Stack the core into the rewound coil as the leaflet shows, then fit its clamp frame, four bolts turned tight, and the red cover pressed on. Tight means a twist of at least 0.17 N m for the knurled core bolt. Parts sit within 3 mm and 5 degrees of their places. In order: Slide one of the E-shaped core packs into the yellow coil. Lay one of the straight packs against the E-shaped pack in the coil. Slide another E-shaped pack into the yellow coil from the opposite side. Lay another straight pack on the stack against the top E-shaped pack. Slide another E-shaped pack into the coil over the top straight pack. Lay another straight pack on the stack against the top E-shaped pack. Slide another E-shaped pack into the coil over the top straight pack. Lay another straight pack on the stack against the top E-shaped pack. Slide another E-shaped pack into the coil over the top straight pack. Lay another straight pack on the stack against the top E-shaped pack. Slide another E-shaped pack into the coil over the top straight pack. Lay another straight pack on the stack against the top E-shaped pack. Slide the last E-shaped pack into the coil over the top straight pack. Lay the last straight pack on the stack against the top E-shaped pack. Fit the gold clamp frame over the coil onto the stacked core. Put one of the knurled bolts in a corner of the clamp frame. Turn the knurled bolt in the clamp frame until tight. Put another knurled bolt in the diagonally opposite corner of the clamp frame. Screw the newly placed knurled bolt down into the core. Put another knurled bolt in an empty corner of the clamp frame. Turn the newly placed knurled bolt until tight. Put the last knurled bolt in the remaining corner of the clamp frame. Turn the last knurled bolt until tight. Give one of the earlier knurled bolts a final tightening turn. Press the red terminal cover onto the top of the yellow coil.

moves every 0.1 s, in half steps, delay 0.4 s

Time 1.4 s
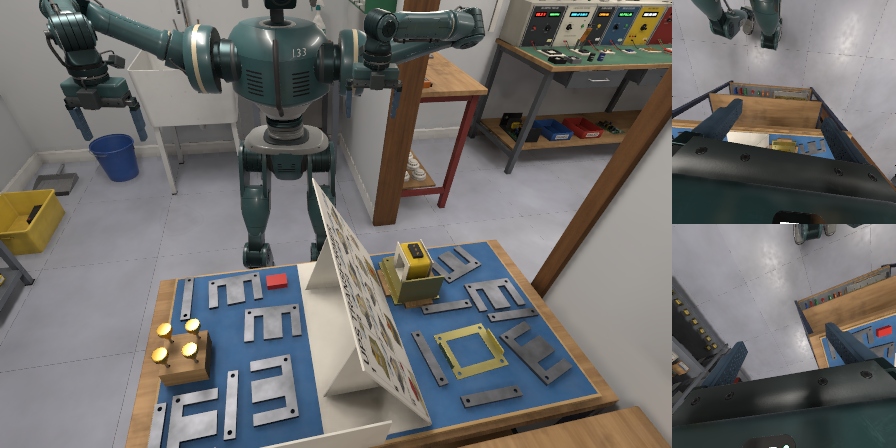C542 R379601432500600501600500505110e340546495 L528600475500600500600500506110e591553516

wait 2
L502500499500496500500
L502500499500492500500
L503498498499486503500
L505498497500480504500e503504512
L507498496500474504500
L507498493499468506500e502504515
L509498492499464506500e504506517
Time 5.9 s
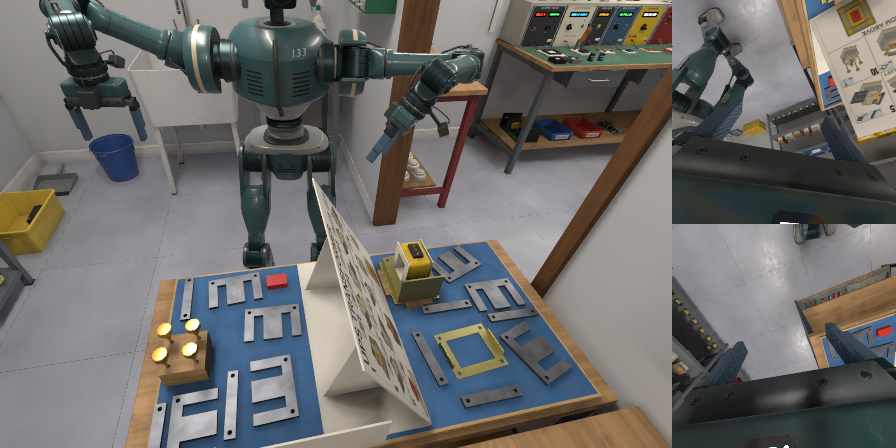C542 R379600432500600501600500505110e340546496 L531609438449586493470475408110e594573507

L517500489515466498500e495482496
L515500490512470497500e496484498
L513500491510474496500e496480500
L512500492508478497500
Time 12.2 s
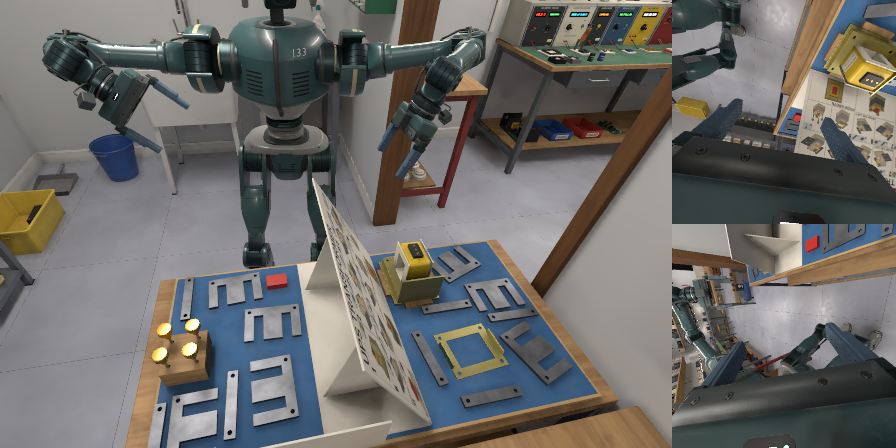C542 R411596431569572502432566468110e333570492 L538609432460591489527500404110e592563505

R444506505497496540500e507474500
R448500504499496536500e506478501
R454498506500498531500e506482498
R461494506500498526500e504482502
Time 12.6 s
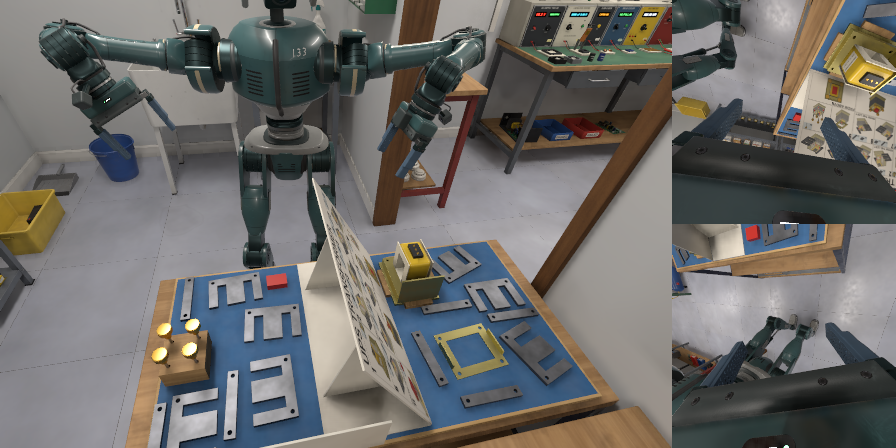C542 R394603430534594502414532460110e334564491 L538609432460591489527500404110e592563505

R467494504498500523500e503484505
R472494504499500517500e502490503
R478494502500500514500e501494502
R485496502499500510500e503492501
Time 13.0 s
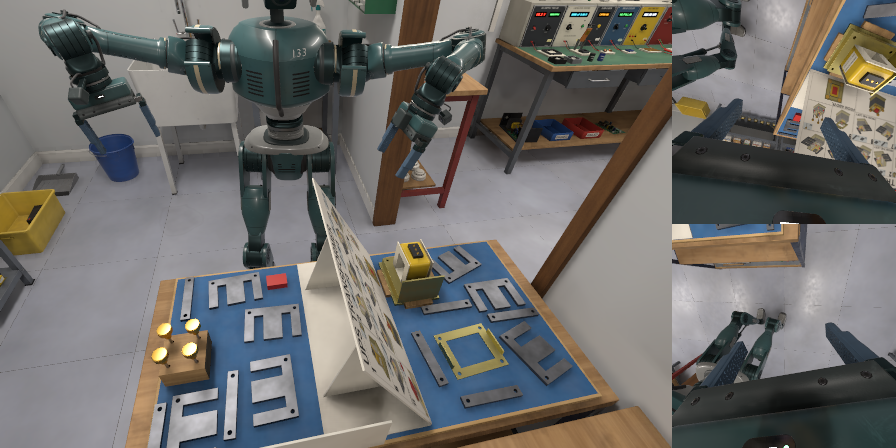C542 R385602431513599502410513459110e335560492 L538609432460591489527500404110e592563505

R492498503
R498498501501500502500
hold
hold
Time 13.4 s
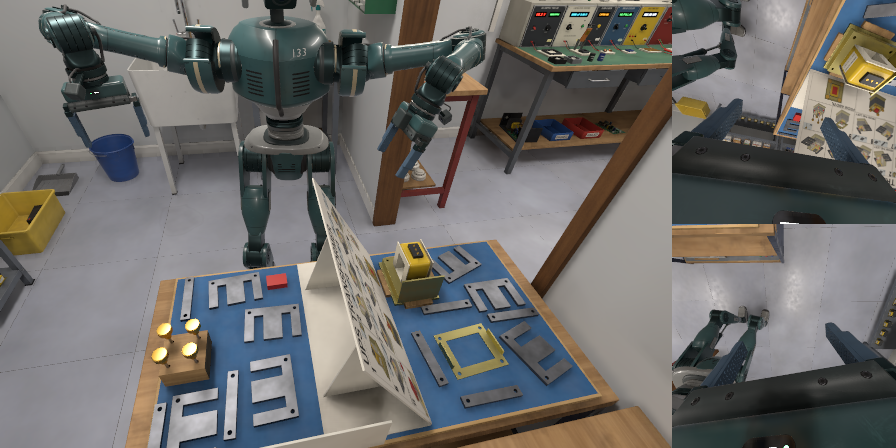C542 R379601432501600501409501458110e335558492 L538609432460591489527500404110e592563505

hold
L498498501
R500490500e500492500 L498490501e500494500
R500474500e500476500 L500474500e500478500
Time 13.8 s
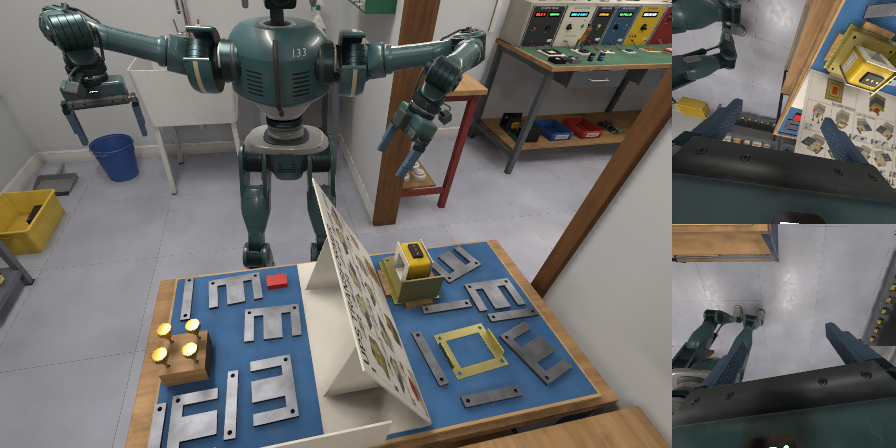C542 R379601432499600501409500458110e336558492 L538609432460591489527500404110e592563505

R500458500e500462500 L502460499e500464500
R500452500e500458500 L500452500e500458500
R500456500e500458500 L500456500e500458500
R500460500e500460500 L500460500e500460500
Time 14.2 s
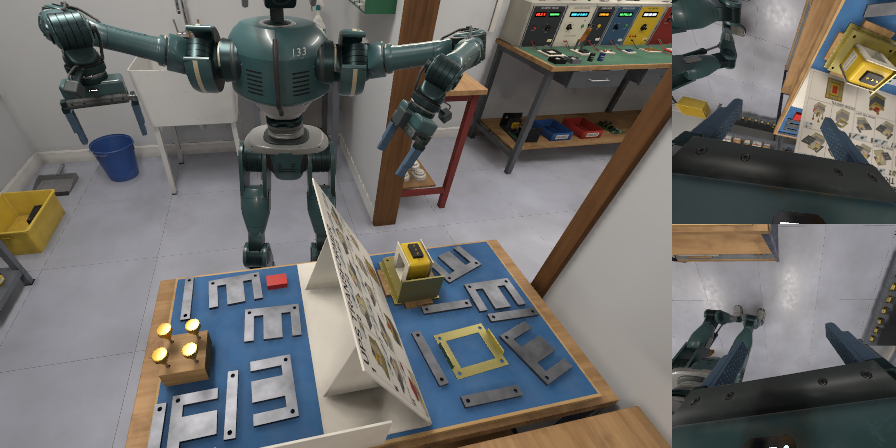C542 R379597432499600501409500458110e336555492 L538605432460591489527500404110e592561505

R500470500e498464501 L500470500e501464502
R500486500e498476501 L501484502e501476502
hold
hold
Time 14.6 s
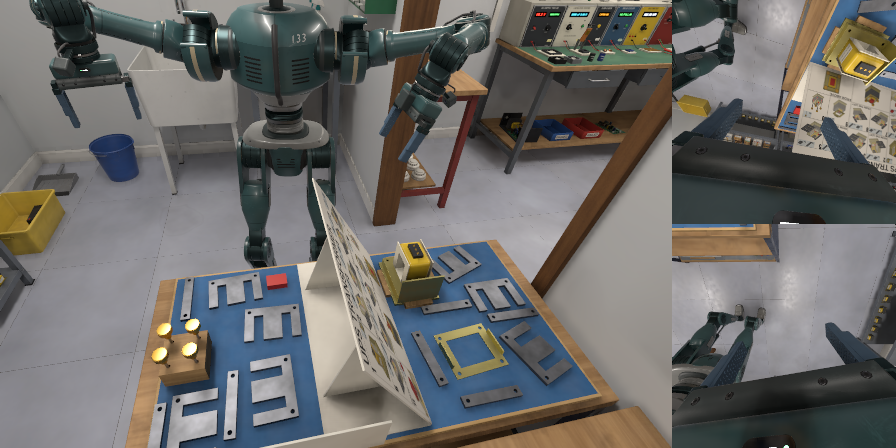C542 R379588432499600501409500458110e336546492 L538596432460591489527500404110e592552505

L499500498
hold
R500498500
B502503498
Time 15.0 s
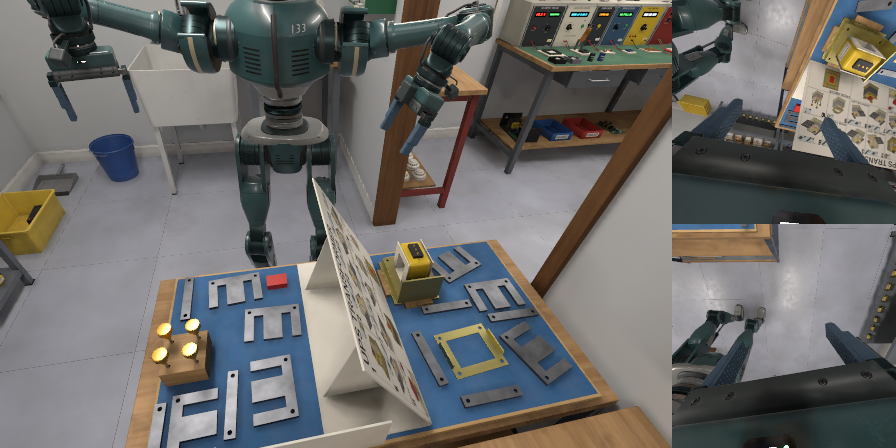C542 R379586432499600501409500459110e336543492 L538595432460591489527500404110e592549505

B506507494
B512513489
B517519485
B521523481
B525527477
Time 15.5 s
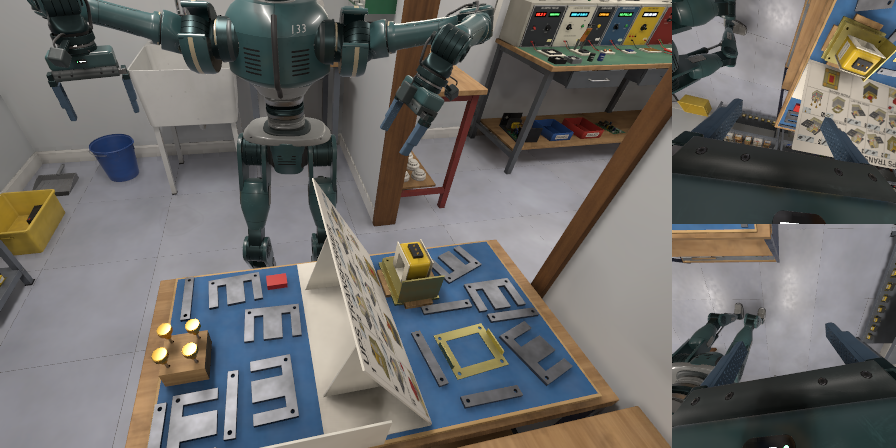C542 R379586432499600501409500459110e337543492 L538594431460591489526500403110e593549503

B528531475
B530534473
B531534471
B532535470
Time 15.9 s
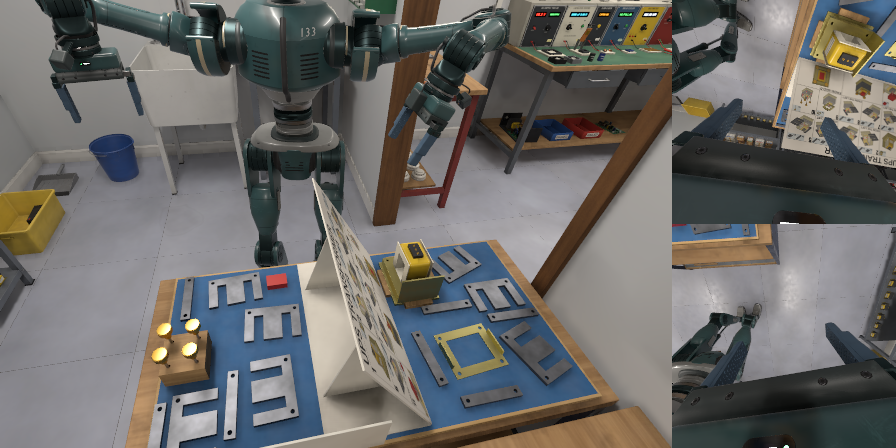C542 R383586429499600501407500464110e344543491 L542594418460591492521500402110e601549488

B532535471
B531534472
B529531474
B527529476
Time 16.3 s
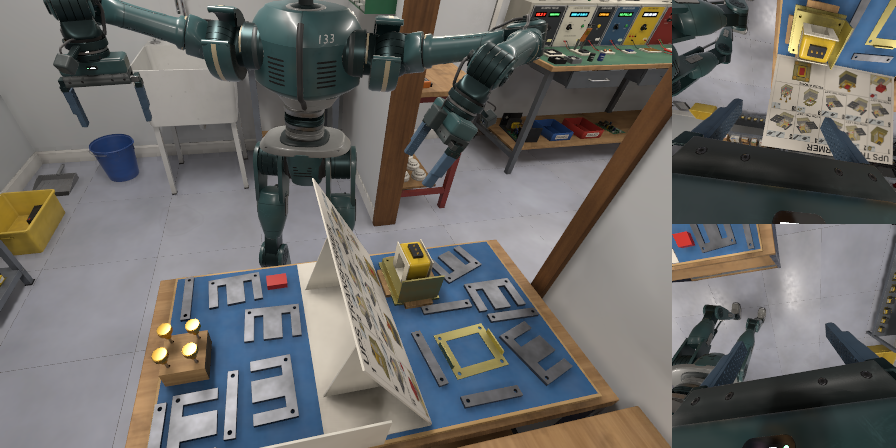C542 R390586423499600501404500472110e357543488 L547595398459591495512500401110e612549463

B523525479
B518520483
B514516487
B509510492
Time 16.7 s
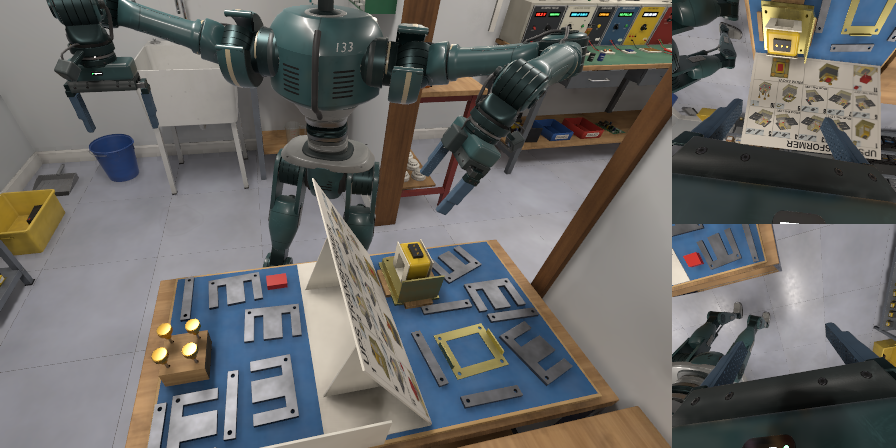C542 R396586416499600501402500480110e368543484 L551595379459591499504500400110e620549439

B504505496
hold
hold
hold
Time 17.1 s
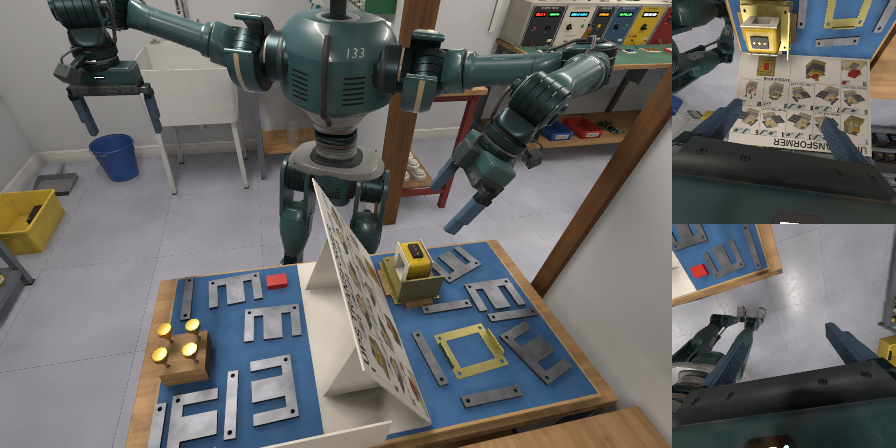C542 R399586413499600501401500484110e373543482 L552595370459591500500501400110e624549426

hold
L516518492501496497460
L534536486500492493460e506522501
L553558476500488488460e508534502
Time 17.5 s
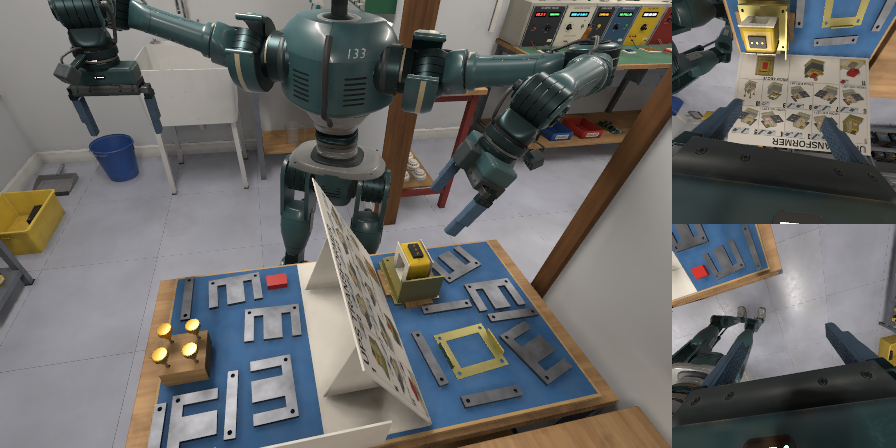C542 R399586413500600501401500484110e373543482 L552594370459591500500500400110e624549426

L567574467500484486460e509534504
L575584464502480485461e508528505
L577586465502480485500e506528501
L577586465502480485500e502526496
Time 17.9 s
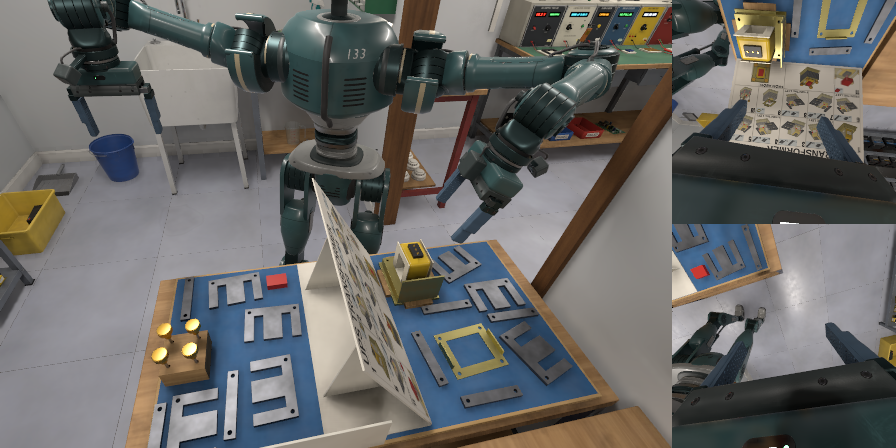C542 R399586413500600501401500484110e373544482 L558602367463593498505500400089e625553426

L577586465502480485500
L577586465504482483500
L578586467504482483500
L578586467504480483500
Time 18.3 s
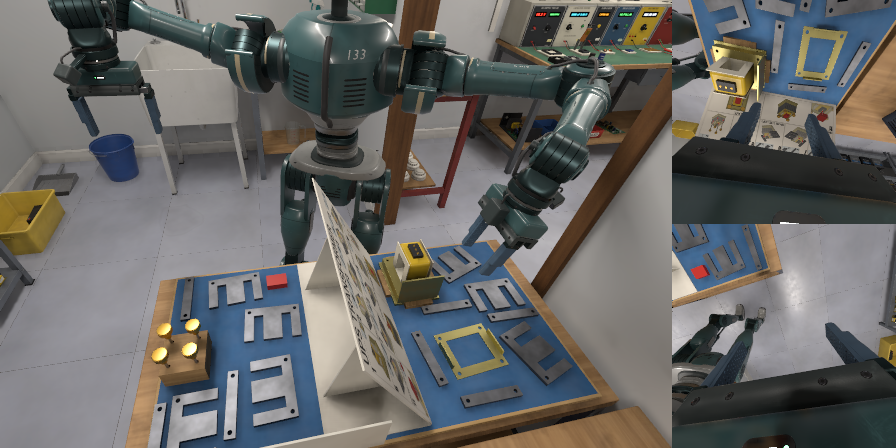C542 R399586413499600501401500484110e373543482 L575620359474597496520501402053e626559426

L578586467504480483500
L576584466505482485500
L574580467505482485500e471532459
Re498504501 L562568475506484487500e473540465
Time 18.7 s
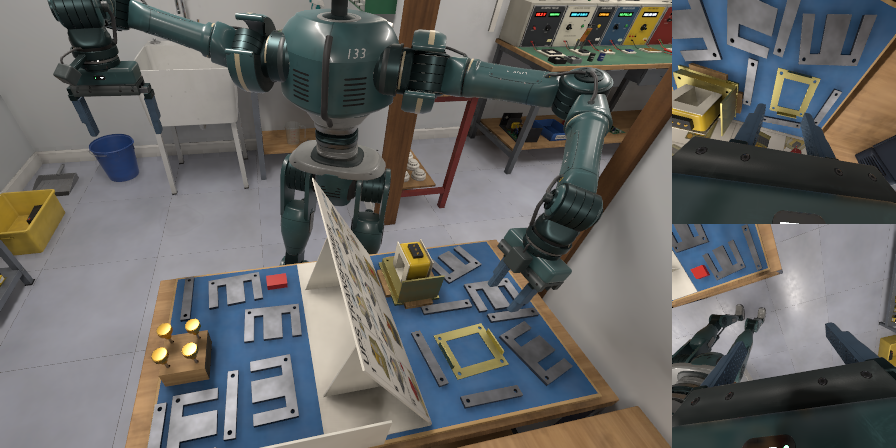C542 R399586413499600501401500484110e373543482 L592639352487599496534501406050e624562421

L546552480504488491500
L529532486501492494500
L515518493501496497500
L505506497
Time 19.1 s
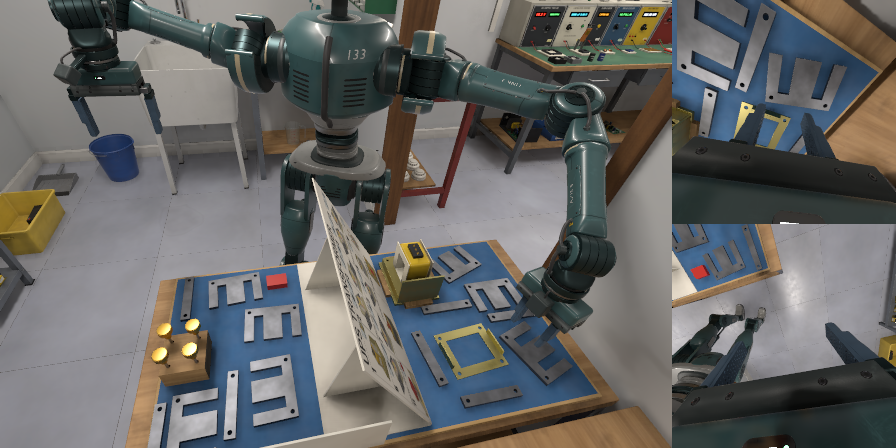C542 R399586413500600501401500484110e373544482 L607656345497600500546501411050e618568413

hold
hold
hold
hold
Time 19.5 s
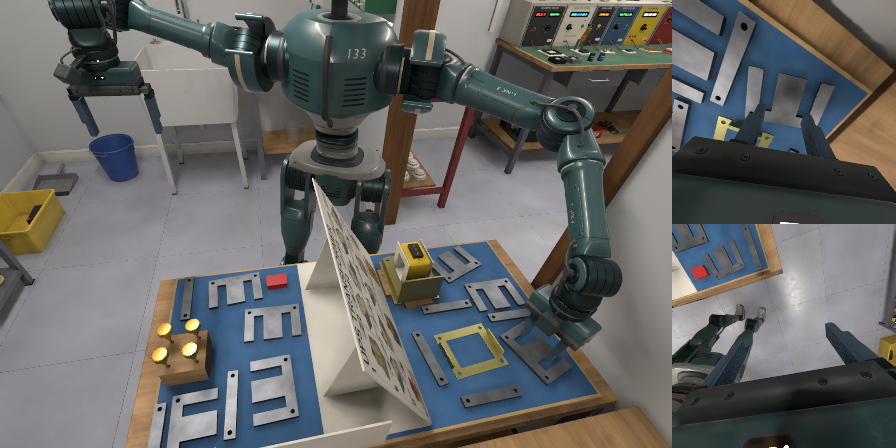C542 R399586413500600501401500484110e373544482 L611661344500600500549500413050e615571410

L502510499499498498500
L502520499
L499526498
L499526498
L500522500
L501516502
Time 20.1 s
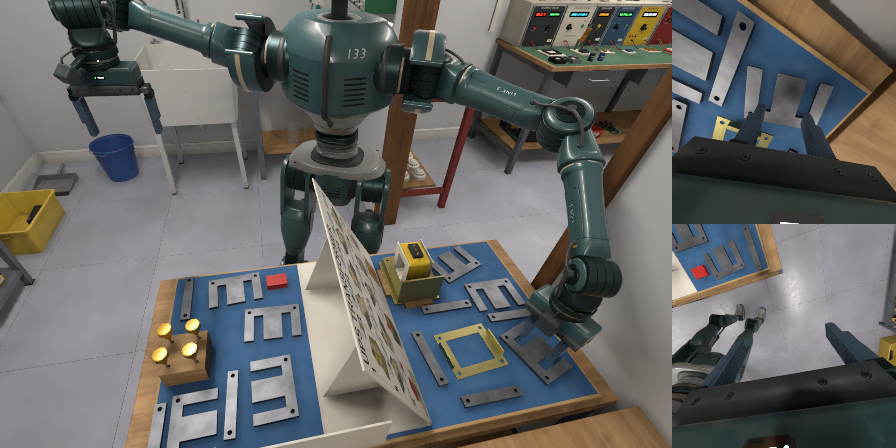C542 R399586413500600501401500484110e373544482 L612662343501600500550500413050e614572410

L499508498
hold
L500500500
L501500502502500499478
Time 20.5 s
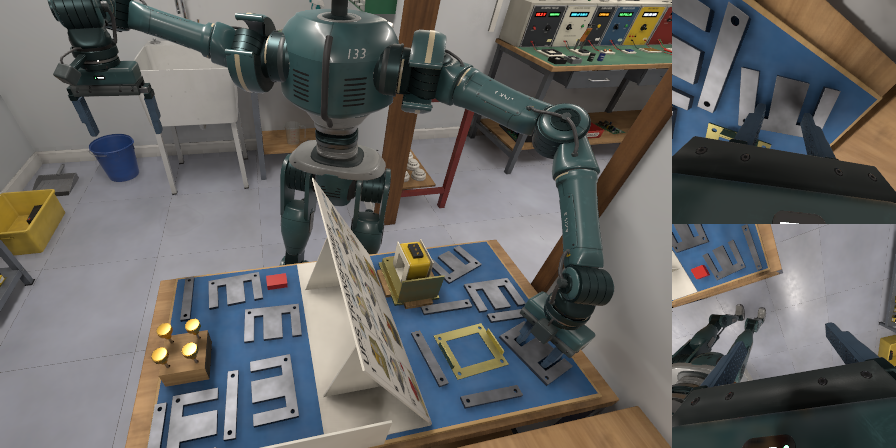C542 R399586413500600501401500484110e373544482 L612667343501600500550500413050e613575408

hold
hold
hold
hold
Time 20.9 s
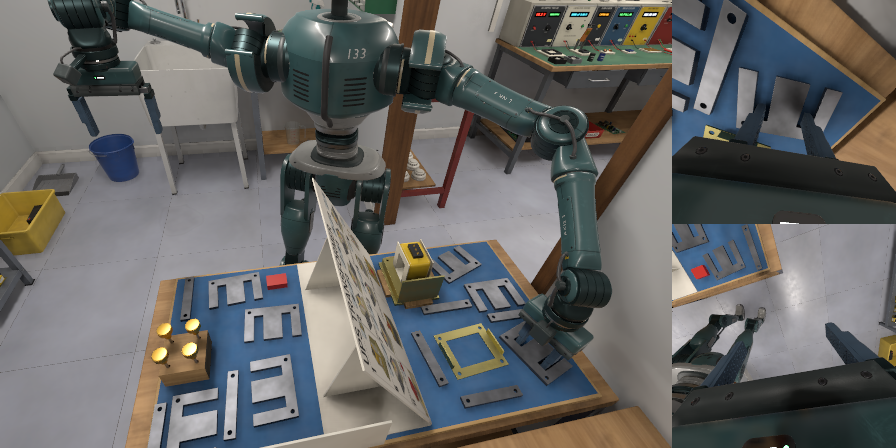C542 R399586413500600501401500484110e373544482 L612668343501600500550500413050e612575408

hold
L498476501500502500500
L496454505500510500500
L490444514498528501500
L484448527500548500500
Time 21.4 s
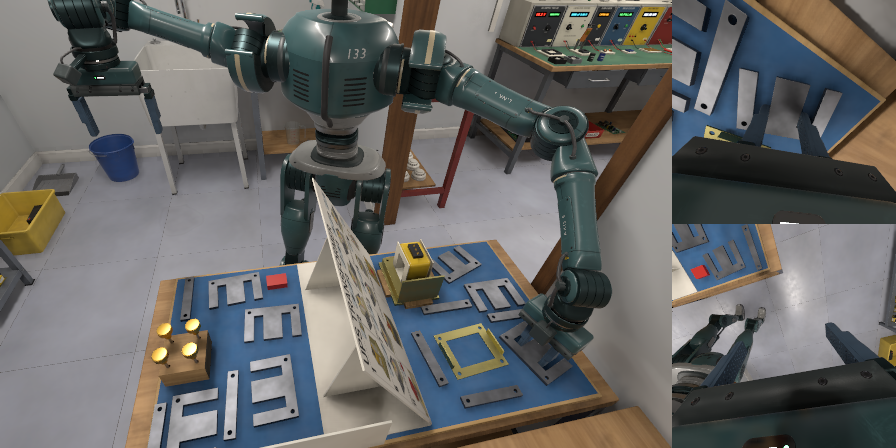C542 R399586413500600501401500484110e373544482 L612668343501600501550500413039e612575408

L475448539500570500500
L470444545500588500500
L467442552500596500500
L467442552501598502500
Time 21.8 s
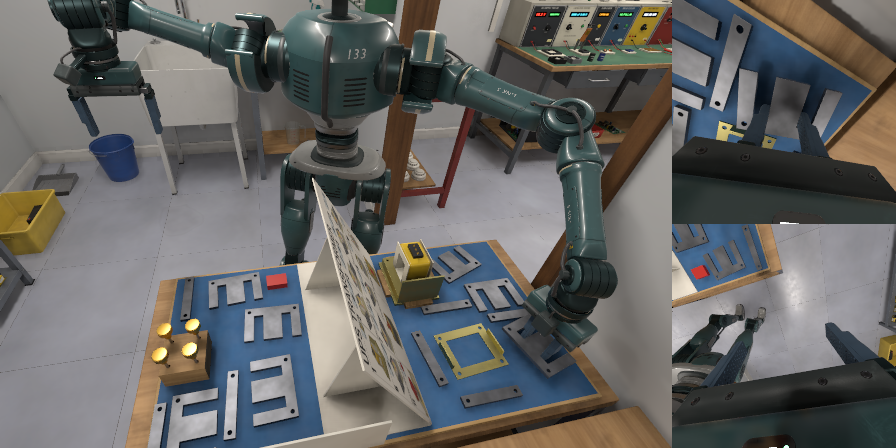C542 R399586413500600501401500484110e373544482 L610659346501600500536500407039e618570413

L467444552502598499500
L467446552502596499500
L467454552500596500500
L467466552501596502500
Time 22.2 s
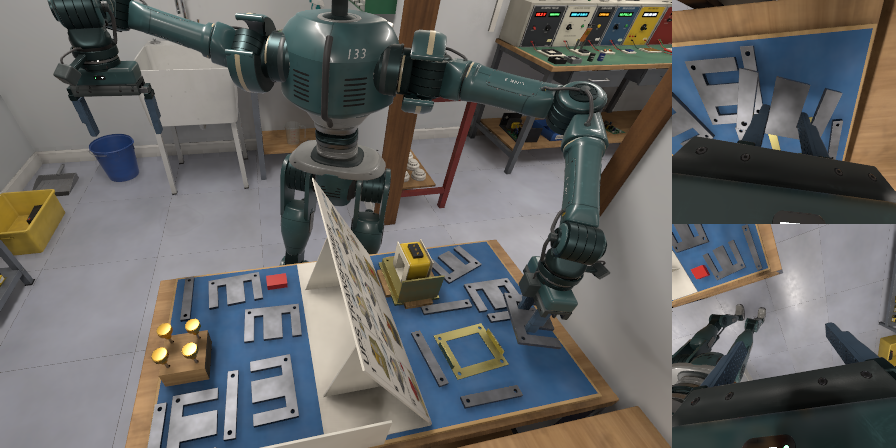C542 R399586413500600501401500484110e373544482 L604648356501600500472500404039e626566424

L468484554502598499500
L468502551500596500500
L468518551500596500500
L467528552500598500500
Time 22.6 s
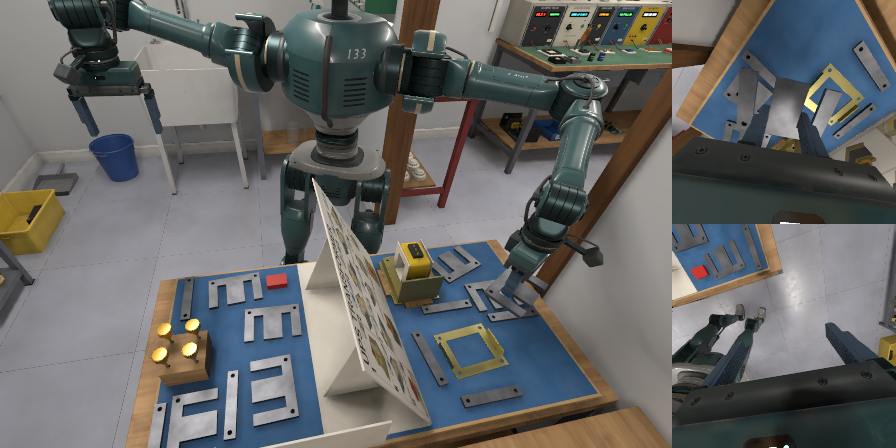C542 R399586413500600501401500484110e373544482 L597638367501600500415501447039e630567433

L468534554500598500500
L468536554501596502500
L468536554503596501500
L467534552500594500500
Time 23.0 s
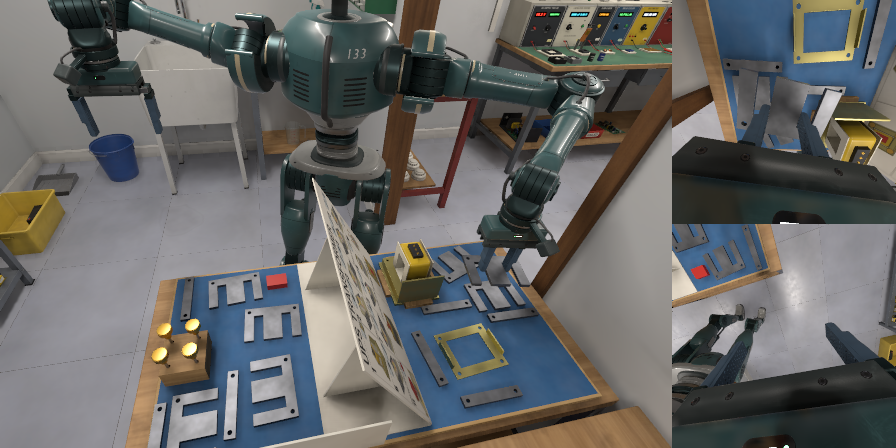C542 R399586413499600501401500484110e373544482 L590640378501600500402501517039e632568438

L470530545500584500500
L478524536500566500500
L486514523500542500500
L491506513501522502500
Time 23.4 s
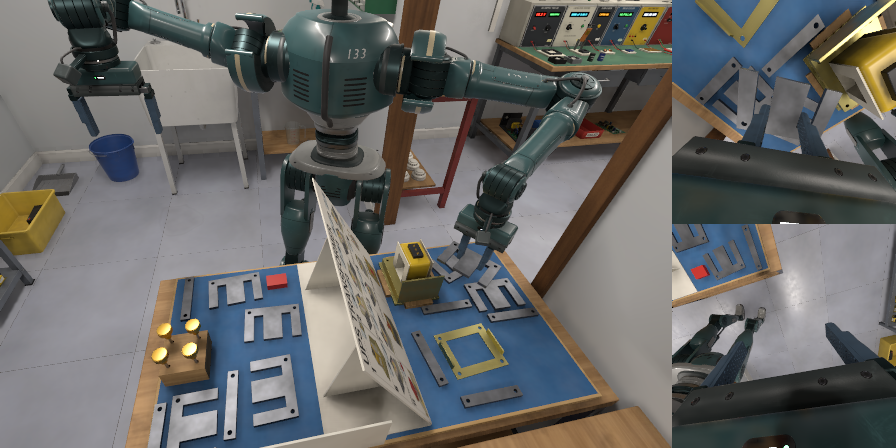C542 R399586413499600501401500484110e373544482 L583648390501600501438500578039e633569440

L496500505501510502500
hold
hold
hold
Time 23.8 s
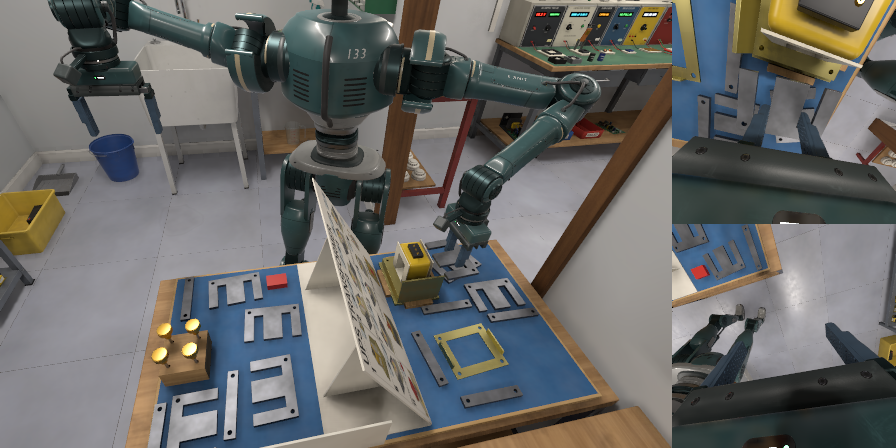C542 R399586413499600501401500484110e373544482 L579653396501600500476500597039e633570440

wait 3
L498512497
L493526493
L486530492502498499500
L479524492
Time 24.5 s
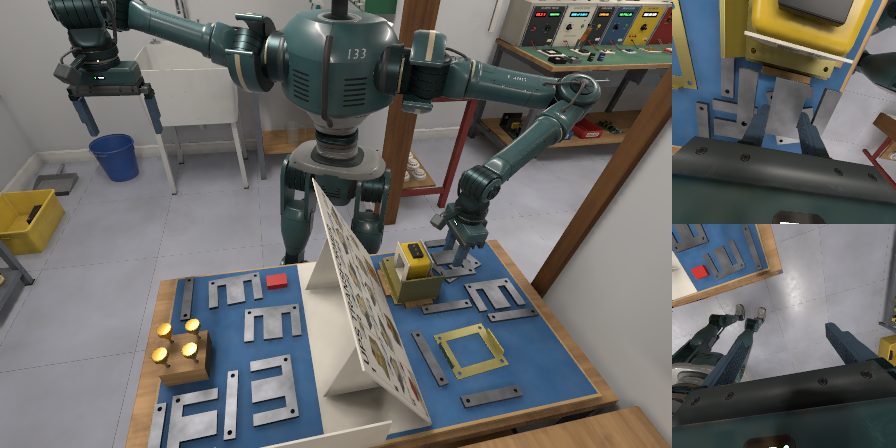C542 R399586413499600501401500484110e373544482 L579653397501600501479500598039e633570440

L476514492500500500500
L474504493
L472498494
L471496495
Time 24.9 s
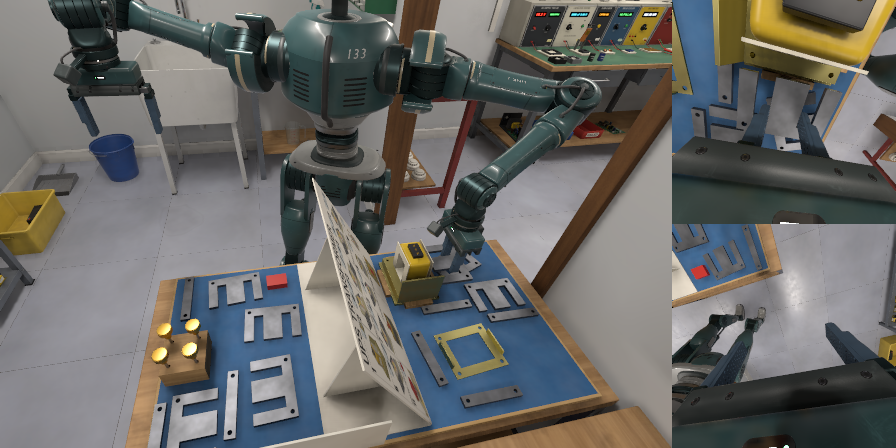C542 R399586413499600501401500484110e373544482 L577659395501600501478499598039e630571433

L468496494
L468496494
L471500495
L476502496
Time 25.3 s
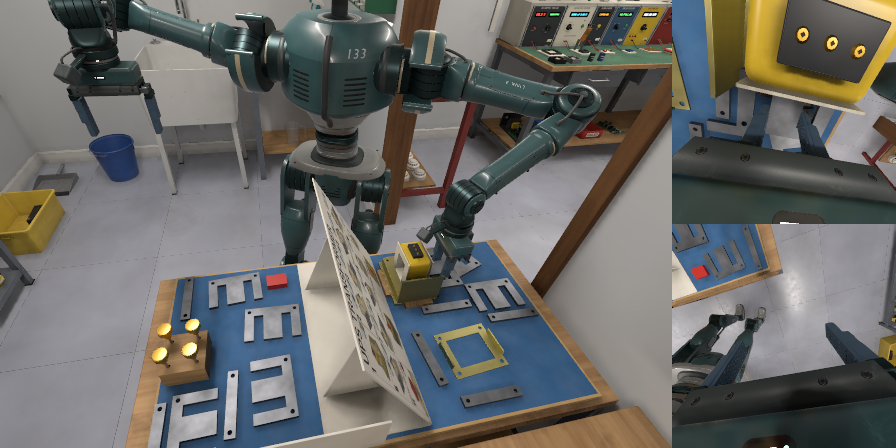C542 R399586413499600501401500484110e373544482 L570660393501600501478499598039e627572427

hold
L496498500
hold
hold
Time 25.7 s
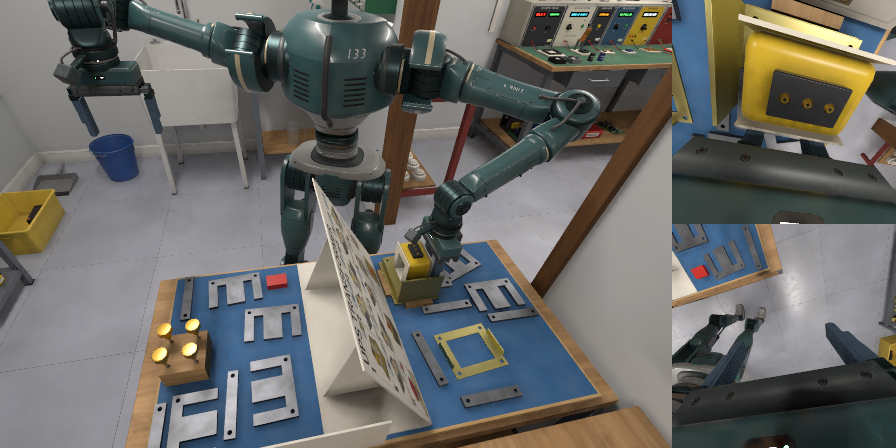C542 R399586413499600501401500484110e373544482 L565661392501600501478500598039e624573422

L498502501500500500510
L498502501500500500507
hold
L502500499
L503492501
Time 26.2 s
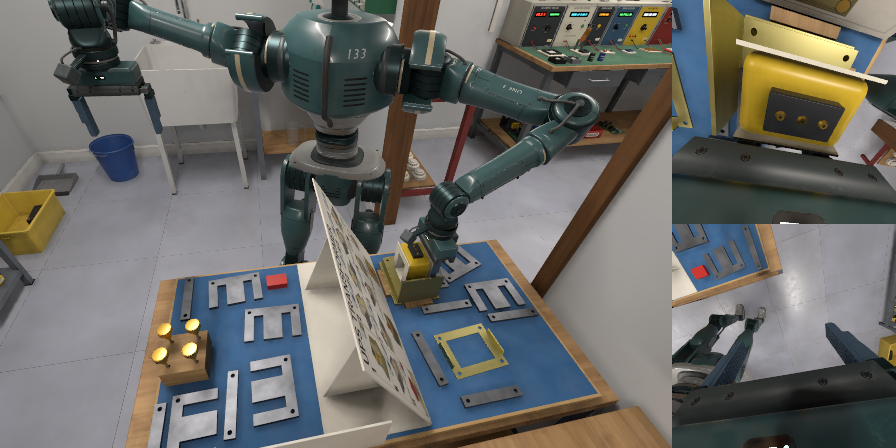C542 R399586413499600501401500484110e373544482 L564661392501600500478500598039e623573421

L502480499
L513478501
L536486508
L552494512
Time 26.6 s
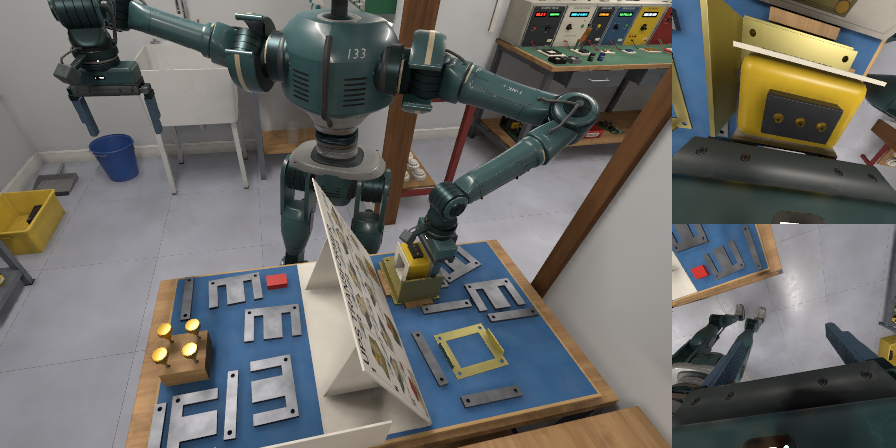C542 R399586413500600501401500484110e373544482 L563661392501600501478500598046e624573421

L557500511
L543514508
L521532503
L497532499
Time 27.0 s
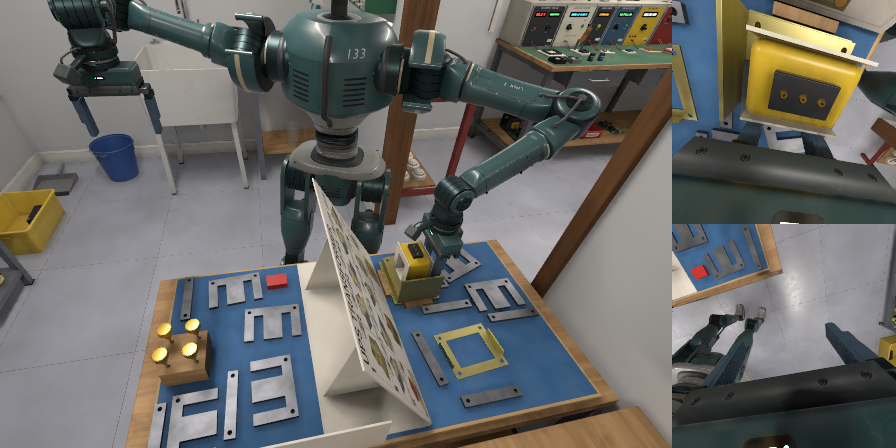C542 R399586413500600501401500484110e373544482 L568657393501600501478500598046e628571429

L479516497
L472504494
L472500494e485496469
L473500496e486498474
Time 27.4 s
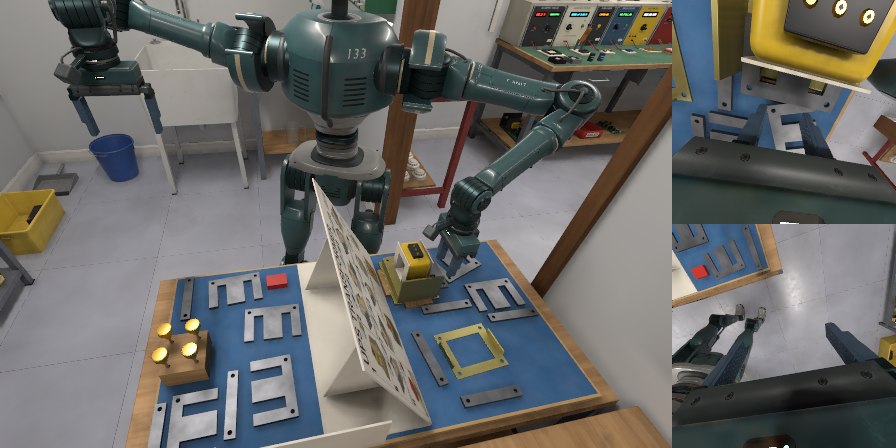C542 R399586413500600501401500484110e373544482 L576661394501600501478499598046e629572431

L479498497
L485498498
L489500498
hold
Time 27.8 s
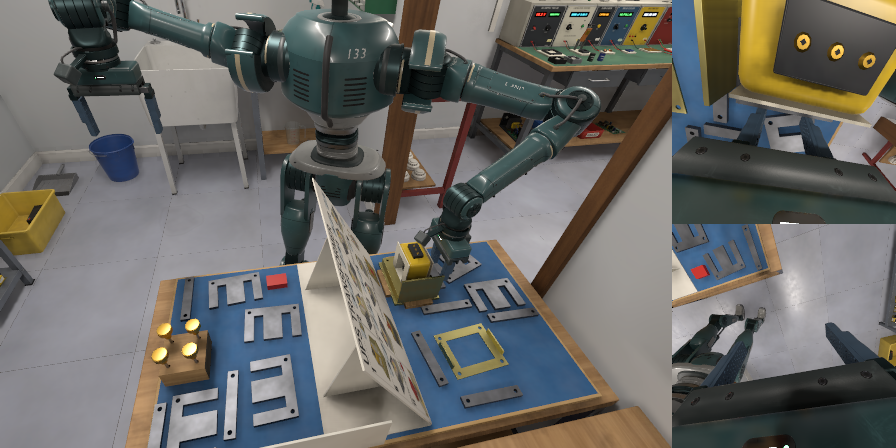C542 R399586413499600501401500484110e373544482 L570663393501600501478500598046e626572426

hold
R514516489500500500460 L510486501
R533534477500500500460 L521470499500500500482
R554554461500500500460 L521448484500498500500
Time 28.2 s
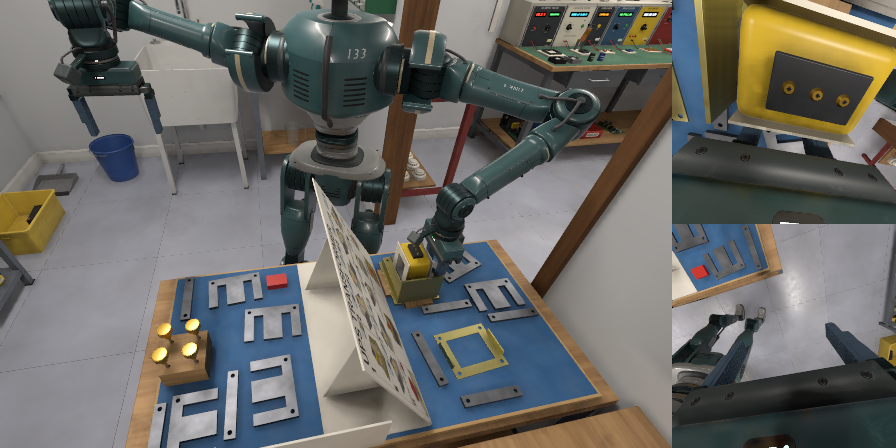C542 R399586413499600501401500484110e373544482 L568662393502600501478500598046e625572424

R569568449500500500460 L511428469500492500500
R576576444500500500460 L498410456500472500500
R576576444e533486415 L487404449499454498500
R578578443e540490410 L480420451499446498500
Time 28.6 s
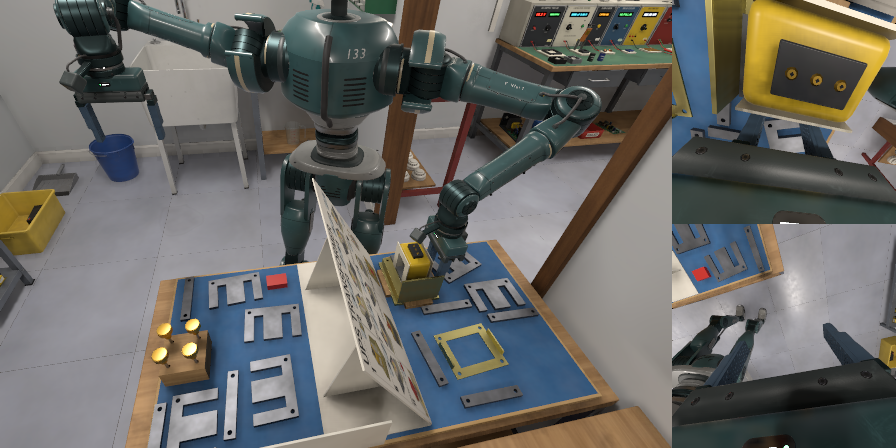C542 R403591410499600501401500484095e375542476 L570658393502600501478500598041e628571428

R578578443 L479450452500442500500
R578578443 L478486450500438500500
R577576442 L474514445500434500500e465494449
R577578442 L469546437500424500500e456502438
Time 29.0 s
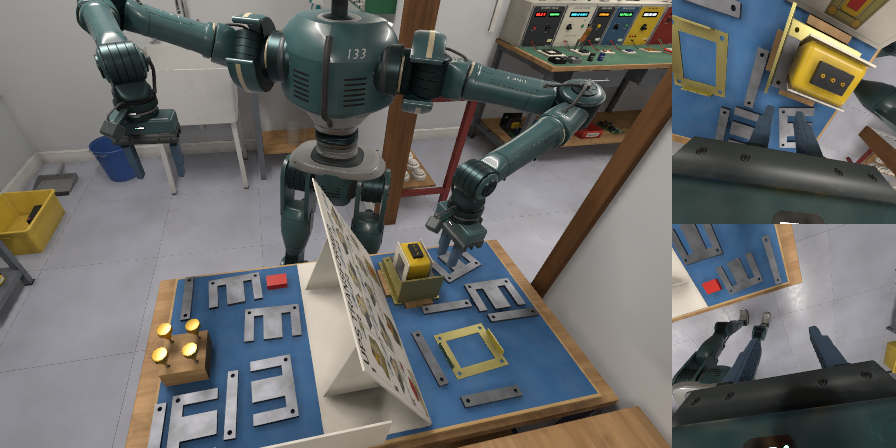C542 R422609396499600502401499484054e382539457 L568637382501600500451501587028e627567426

R577578442e534520450 L465568427500414500500e445514433
R577578442e530524462 L466580424500408500500e439526434
R578578441e581552422 L466580424498406501500
R581580441e591556428 L470570434498418501500
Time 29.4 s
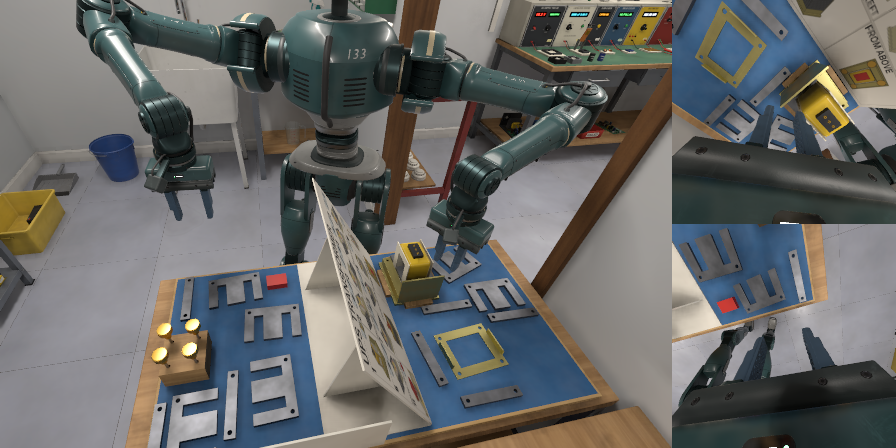C542 R436624386499600502401500484050e394544437 L564637372501600500419501559028e619566415

R581578441498498501500 L476558447500434500500
R576576444 L483536466499458498500
R573574447 L491520482497478499500
R557560456 L497508492498490501500
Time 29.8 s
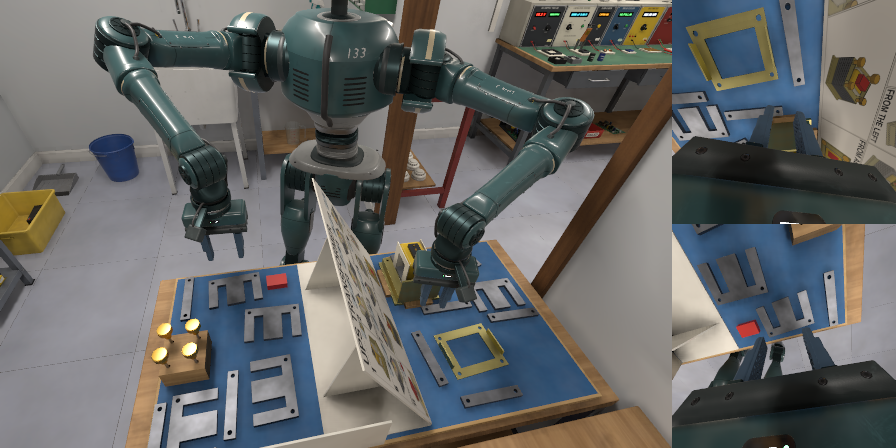C542 R453641374499600502401500484050e410554422 L556653356501600501400501496028e606573402

R542542469
R520522483
hold
hold
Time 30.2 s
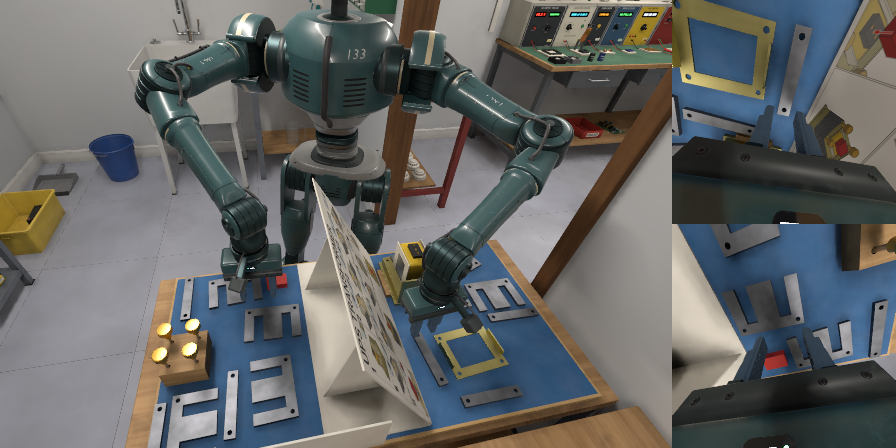C542 R469657363499600501402500483050e428569413 L553660349501600501405502469028e600576399

R499498498
hold
hold
L501512497499502498500
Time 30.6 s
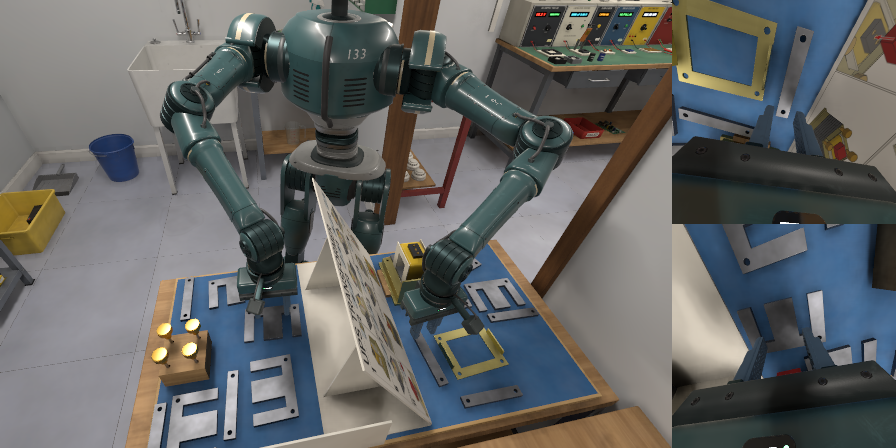C542 R473661360499600500402499483050e432572412 L553660349501600501405501468028e600576399

L501522497
L502528499
L502528499
L500524500
L498516501
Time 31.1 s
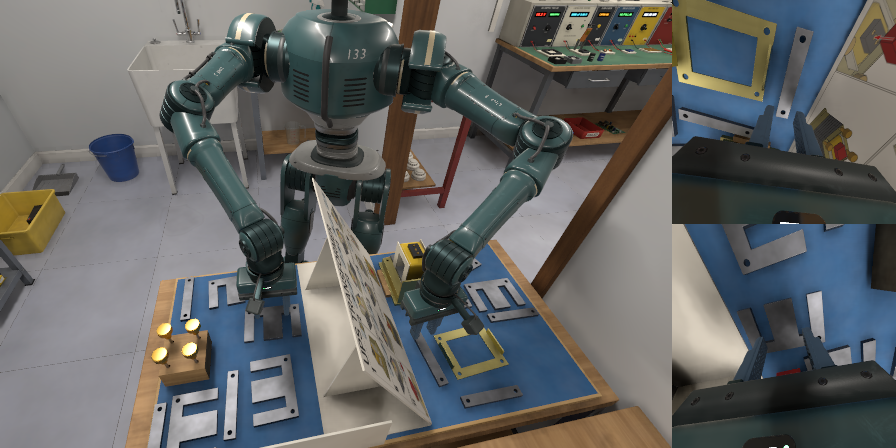C542 R473661360499600500402499483050e432572412 L553663349502600500405502469028e600577398

L500508500
hold
hold
L500500500500500500480
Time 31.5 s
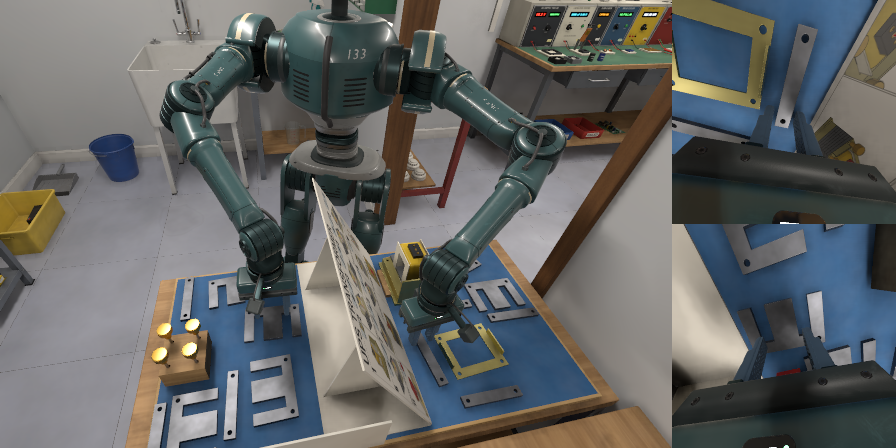C542 R473661360499600500402499483050e432572412 L553667349502600500405502469028e598580398

hold
hold
hold
hold
